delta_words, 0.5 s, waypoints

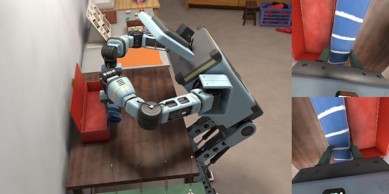R -240 1042 1583, 0 100 0, -100 0 -8, 55. L -219 1042 1330, 1 100 0, 100 -1 9, 55. Base. Camera 1154, -3 59 81, 100 5 0

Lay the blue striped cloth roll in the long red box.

R left 80 down 13 near 6 tipaway 0 close 4 L left 80 down 13 near 8 tipleft 1 close 4 B501500500
